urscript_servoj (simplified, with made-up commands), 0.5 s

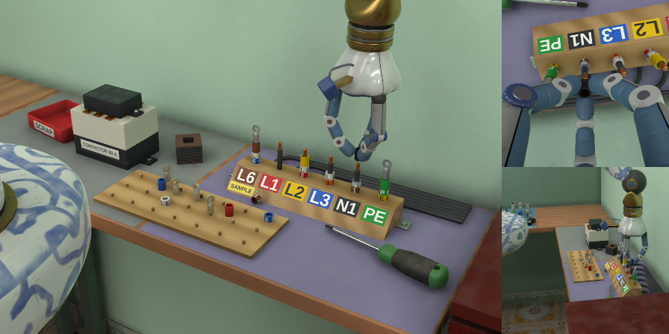R joints 12 52 -7 79 7 49 -78, 593 -152 822, 0 0 -100, 53 85 0, 10, tips 0 -13 147, 11 6 147, -12 7 147. Torso joints 520. Base. Camera -151 -544 1243, 69 54 -48, 62 -78 1
servoj([0.2026, 0.9101, -0.1206, 1.3848, 0.1243, 0.8575, -1.3677])
rq_move(237)
set_thumb([0.000, -0.013, 0.147])
set_index([0.011, 0.006, 0.147])
set_middle([-0.012, 0.007, 0.147])
set_torso([0.520])
set_base([0.000, 0.000, 0.0000])

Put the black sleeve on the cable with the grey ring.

servoj([0.2051, 0.9346, -0.1168, 1.3830, 0.1248, 0.8335, -1.3690])
rq_move(255)
set_thumb([0.000, 0.002, 0.139])
set_index([-0.008, -0.004, 0.134])
set_middle([0.006, -0.003, 0.135])
set_base([0.000, 0.000, 0.0001])
